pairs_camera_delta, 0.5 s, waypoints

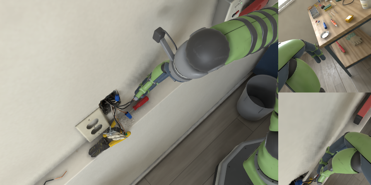R 2 3 637, -65 58 49, 33 -36 87, 6, tips 14 31 146, 22 46 142, 6 57 145. L 257 453 384, 7 45 89, 75 -62 25, 118, tips 15 27 141, 23 -110 144, 6 -110 144. Camera 688, -6 -45 -89

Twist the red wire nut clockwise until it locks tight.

R: position x=+0 y=+0 z=+0 rotation rx=+0.0 ry=+0.1 rz=+0.0 grip=+44 thumb thumb_x=+1 thumb_y=-22 thumb_z=+0 index index_x=+0 index_y=+29 index_z=+1 middle middle_x=+0 middle_y=+18 middle_z=-1 | L: position x=+0 y=+0 z=+0 rotation rx=+0.0 ry=-0.1 rz=+0.0
